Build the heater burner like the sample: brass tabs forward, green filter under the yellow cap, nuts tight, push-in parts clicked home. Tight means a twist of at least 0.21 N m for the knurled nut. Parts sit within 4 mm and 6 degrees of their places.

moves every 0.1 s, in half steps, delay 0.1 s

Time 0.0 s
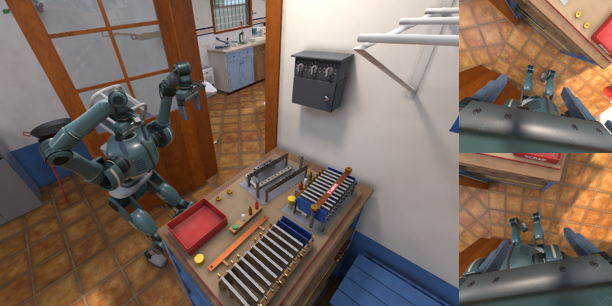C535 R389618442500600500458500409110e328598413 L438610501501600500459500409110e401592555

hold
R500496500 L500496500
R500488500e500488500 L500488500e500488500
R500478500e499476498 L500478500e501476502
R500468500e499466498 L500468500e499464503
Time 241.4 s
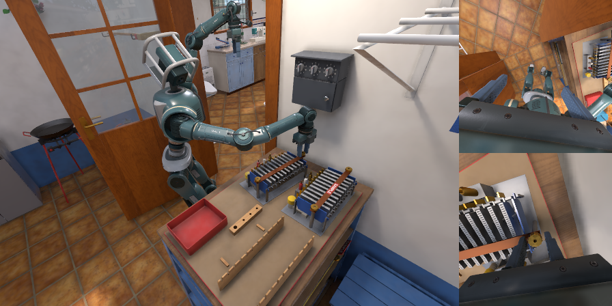C535 R573664471501600501573499569036e501623453 L501561578501600500515500401110e440542604

R500500500500392497500
R500500500500392500500
R500500500500392500500
R500500500500392500500
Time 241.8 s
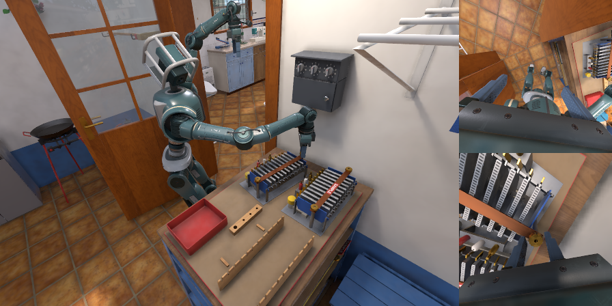C535 R573665471500600501499499600036e501622453 L501561578501600501515500401110e440542604

R500500500500392500500
R500500500500392497500
R500500500500392497500
R499500499500392500500
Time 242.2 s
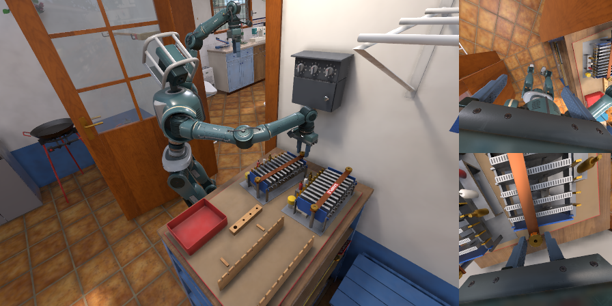C535 R573665471500600501434499575036e501621453 L501561578501600500515500401110e440542604

R500500500500392500500
R500500500500392500500e503502506
R500500500499392499500
R499502501500392500500
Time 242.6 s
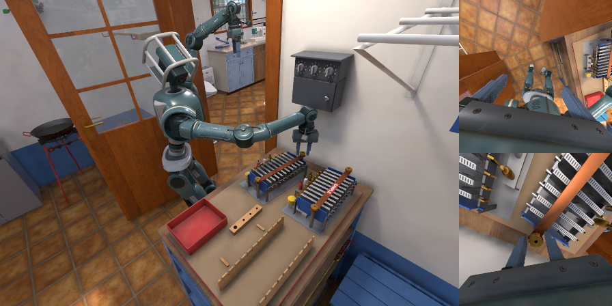C535 R573664471499600500400499503036e502620453 L501561578501600500515500401110e440542604

R500500497500392500500
R500500500500392500500
R500500500499392499500
R500498500500394497500
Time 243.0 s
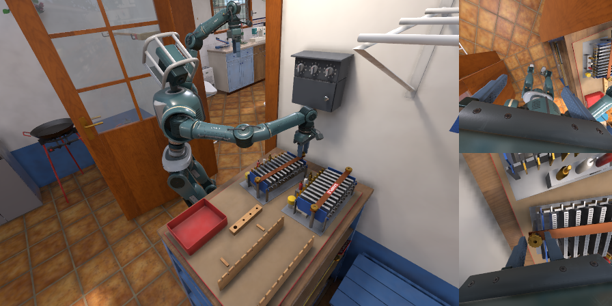C535 R573665471499600498437498422036e501619452 L501561578501600500515500401110e440542604

R500498500501406499500
R501500499500426500464
R501502499499458501500
R500500500500486500500
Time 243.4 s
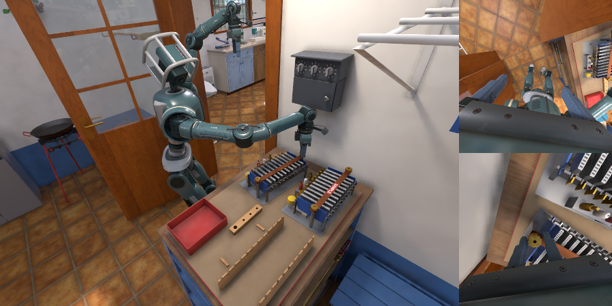C535 R573665471500600499487499401026e501618452 L501561578501600500515500401110e440542604

R499500499500498500500
hold
hold
hold
R499500499500534500500
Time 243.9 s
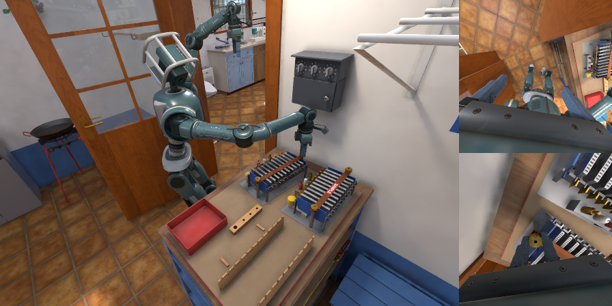C535 R573665471500600499488499401025e501618452 L501561578500600500515500401110e440542604

R499500499500572500500
R499500499501592501500
R499500499501604501500
R499500499501608501500
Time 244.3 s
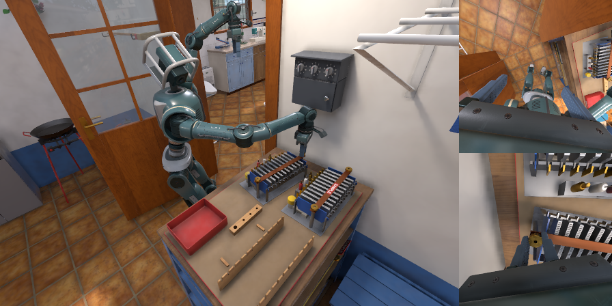C535 R573665471500600499438499421025e501619452 L501561578501600500515500401110e440542604

R499500501501608501500
R499500501501608501500
R499500501501608501500
R500500500501608501500e503508506
